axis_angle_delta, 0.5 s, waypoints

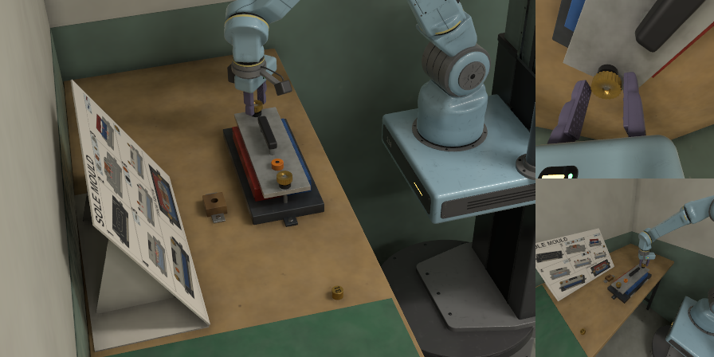R 514 7 89, 1 0 -100, 69 73 1, 38. Base. Camera 808 1521 1106, -16 -77 -62, -97 24 -4

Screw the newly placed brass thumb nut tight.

position: -1.9 0.4 0.0; rotation: -0.01 0.01 1.00 63.8
base: 0.0 0.0 0.0
